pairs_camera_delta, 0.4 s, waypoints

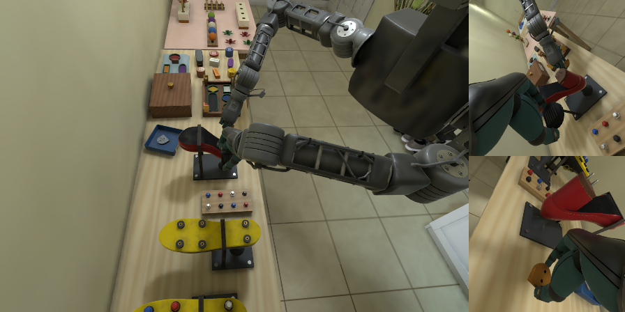R -29 -126 1008, -29 44 85, -36 77 -52, 25, tips 15 17 125, 14 71 126, 6 43 68, -10 42 60. L -26 6 657, -44 56 70, 8 80 -59, 24, tips 16 -20 124, 15 -72 125, 6 -45 62, -11 -43 55. Base. Camera 804, 6 -60 -80

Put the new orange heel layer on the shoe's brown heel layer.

R: position x=+3 y=-16 z=-55 rotation rx=-0.2 ry=-10.3 rz=-23.1 grip=-15 thumb thumb_x=+1 thumb_y=+6 thumb_z=+0 index index_x=+1 index_y=-6 index_z=-1 middle middle_x=+0 middle_y=+0 middle_z=+0 ring ring_x=+0 ring_y=+0 ring_z=+0 | L: position x=+0 y=+0 z=+0 grip=-15 thumb thumb_x=+0 thumb_y=-13 thumb_z=-2 index index_x=+2 index_y=+13 index_z=-2 middle middle_x=+0 middle_y=+0 middle_z=+0 ring ring_x=+0 ring_y=+0 ring_z=+0 | base forward=+0 left=+0 turn_left=+0.0
